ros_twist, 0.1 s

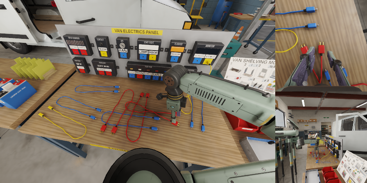R 532 -141 63, -9 -24 -97, -94 34 0, 36. Base. Head 8 46. Camera 236 12 531, 69 10 -72, 15 -99 0

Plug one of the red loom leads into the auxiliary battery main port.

twist: {linear: {x: 0.000, y: 0.000, z: -0.100}, angular: {x: -0.01, y: 0.01, z: 0.08}}
gripper: {position: 0.036}
cmd_vel: {linear: {x: 0.000, y: 0.000}, angular: {z: 0.00}}
head: {pan: 0.00, tilt: 0.00}
